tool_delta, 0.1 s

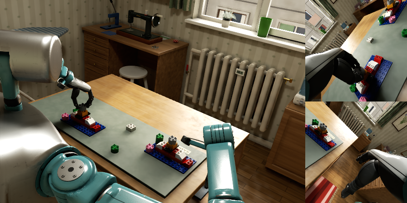R 249 588 676, 0 100 0, 61 0 79, 96, tips 15 -12 123, 21 106 124, 4 106 125. L -247 641 1120, 1 100 0, -85 0 -53, 25, tips 15 -27 124, 22 -67 125, 4 -67 125. Camera 750, 4 47 88, 100 -9 0

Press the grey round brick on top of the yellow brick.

L500500505500500500485t501490497i500507498m500504499
